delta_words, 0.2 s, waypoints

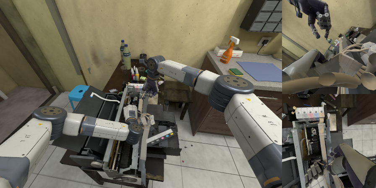R 7 483 499, -57 71 -42, 51 70 50, 6, tips 15 32 124, 16 63 126, 6 43 74, -10 40 66, -21 39 60. L -67 579 460, -29 78 56, -7 57 -82, 0, tips 16 -38 124, 18 -51 125, 7 -44 71, -10 -40 63, -22 -39 57. Base. Camera 1451, 0 68 74, 100 0 0

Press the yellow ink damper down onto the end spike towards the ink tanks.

R down 1 near 1 tipaway 0 close 1t500500500i500501500m500500500r500500500l500500500 L left 2 down 8 tipnear 7 ccw 1 tipleft 3 open 1t500493498i500507497m500500497r500499498l501499497 B500500500
